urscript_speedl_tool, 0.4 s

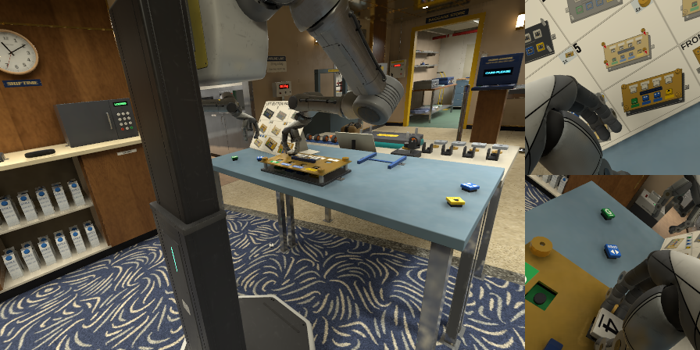R 106 276 1097, 0 100 0, -67 0 75, 27, tips 15 29 134, 26 71 135, 7 72 135, -11 47 61. L -85 251 1380, 0 100 -1, -78 -1 -63, 45, tips 14 -20 135, 26 -81 136, 7 -82 136, -11 -44 71. Base. Camera 1196, -3 33 94, 100 9 0

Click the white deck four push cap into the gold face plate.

speedl(in_tool([0.000, 0.000, 0.000, 0.00, 0.00, 0.00]), a=5) # right
rq_move(226) # right
set_thumb([0.000, 0.000, 0.000]) # right
set_index([0.000, 0.000, 0.000]) # right
set_middle([0.000, 0.000, 0.000]) # right
set_ring([0.000, 0.000, 0.000]) # right
speedl(in_tool([-0.052, -0.140, 0.064, 0.00, -0.01, -0.33]), a=5) # left
rq_move(144) # left
set_thumb([0.000, 0.000, 0.000]) # left
set_index([0.000, 0.000, 0.000]) # left
set_middle([0.000, 0.000, 0.000]) # left
set_ring([0.000, 0.000, 0.000]) # left
set_base([0.000, 0.000, 0.000])
